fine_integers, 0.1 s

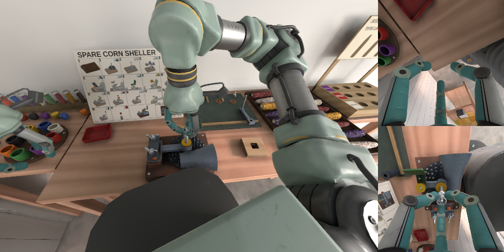R 328 -113 153, -3 -3 -100, -67 75 0, 15, tips 0 -14 146, 14 8 146, -14 8 146. L 395 267 148, 1 0 -100, -27 -96 -1, 45, tips 0 30 146, 27 -15 147, -26 -16 146. Base. Head -22 47. Camera 99 -29 430, 63 -26 -73, -37 -93 0
32774,-11276,15339,11061,-29030,269,1463,0,-1391,14609,1407,827,14625,-1353,798,14588,39490,26736,14818,-31077,4274,-104,4487,0,3035,14639,2670,-1524,14691,-2589,-1556,14613,0,0,0,-3838,8212

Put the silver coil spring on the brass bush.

32722,-11363,12333,11060,-29028,264,14,0,-601,14218,325,247,14038,-329,225,14019,39489,26742,14816,-31065,4272,-103,4502,0,3068,14637,2682,-1542,14690,-2612,-1606,14621,8,-7,-1,-3836,8213
